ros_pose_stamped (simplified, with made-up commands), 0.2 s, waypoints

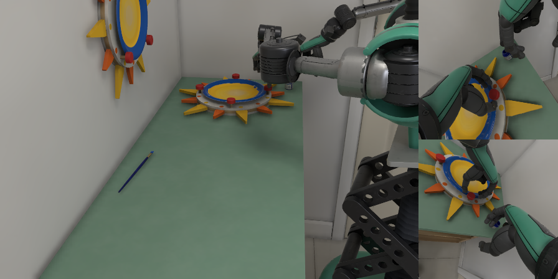R 405 -323 103, 0 -1 -100, 100 -6 0, 43, tips 14 17 124, 24 76 125, 7 76 125, -10 40 66, -21 39 60. L 521 -247 76, 0 -1 -100, -45 89 -1, 39, tips 15 -19 124, 24 -74 125, 6 -74 125, -10 -41 61, -22 -40 55. Base. Camera 18 1131 603, 42 -78 -46, -89 -46 -3
right_pose: {position: {x: 0.4047, y: -0.3228, z: 0.1027}, orientation: {x: 0.729, y: 0.685, z: -0.003, w: 0.001}}
right_gripper: {position: 0.0435}
right_thumb: {thumb_x: 0.0145, thumb_y: 0.0173, thumb_z: 0.1241}
right_index: {index_x: 0.0236, index_y: 0.0758, index_z: 0.1252}
right_middle: {middle_x: 0.0065, middle_y: 0.0757, middle_z: 0.1254}
right_ring: {ring_x: -0.0096, ring_y: 0.0401, ring_z: 0.0664}
right_little: {little_x: -0.0213, little_y: 0.0394, little_z: 0.0596}
left_pose: {position: {x: 0.5207, y: -0.2471, z: 0.0758}, orientation: {x: 0.233, y: -0.972, z: 0.003, w: 0.001}}
left_gripper: {position: 0.0394}
left_thumb: {thumb_x: 0.0146, thumb_y: -0.0193, thumb_z: 0.1242}
left_index: {index_x: 0.0235, index_y: -0.0735, index_z: 0.1250}
left_middle: {middle_x: 0.0059, middle_y: -0.0740, middle_z: 0.1253}
left_ring: {ring_x: -0.0097, ring_y: -0.0410, ring_z: 0.0606}
left_little: {little_x: -0.0216, little_y: -0.0401, little_z: 0.0545}
base: {forward: 0.0000, left: 0.0000, turn_left: 0.000}

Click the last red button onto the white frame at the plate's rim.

right_pose: {position: {x: 0.4046, y: -0.3227, z: 0.1028}, orientation: {x: 0.729, y: 0.685, z: -0.003, w: 0.001}}
right_gripper: {position: 0.0434}
right_thumb: {thumb_x: 0.0146, thumb_y: 0.0173, thumb_z: 0.1241}
right_index: {index_x: 0.0234, index_y: 0.0764, index_z: 0.1250}
right_middle: {middle_x: 0.0066, middle_y: 0.0763, middle_z: 0.1254}
right_ring: {ring_x: -0.0097, ring_y: 0.0402, ring_z: 0.0658}
right_little: {little_x: -0.0210, little_y: 0.0395, little_z: 0.0591}
left_pose: {position: {x: 0.5156, y: -0.2364, z: 0.0814}, orientation: {x: 0.233, y: -0.972, z: 0.002, w: 0.001}}
left_gripper: {position: 0.0395}
left_thumb: {thumb_x: 0.0147, thumb_y: -0.0195, thumb_z: 0.1242}
left_index: {index_x: 0.0235, index_y: -0.0738, index_z: 0.1249}
left_middle: {middle_x: 0.0059, middle_y: -0.0748, middle_z: 0.1253}
left_ring: {ring_x: -0.0097, ring_y: -0.0390, ring_z: 0.0636}
left_little: {little_x: -0.0209, little_y: -0.0388, little_z: 0.0584}
base: {forward: 0.0001, left: 0.0000, turn_left: 0.000}
